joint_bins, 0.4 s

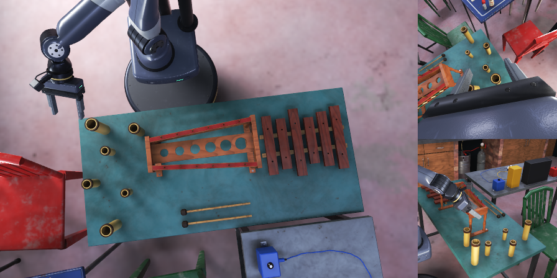R joints 58 -7 107 38 50 -58, 344 -260 361, 68 -22 -70, -30 -95 0, 76. Torso joints 448. Base. Camera 587 160 1306, -11 2 -99, 13 99 0

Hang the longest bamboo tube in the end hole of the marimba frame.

128 129 128 129 127 127 176 101 128 128 128
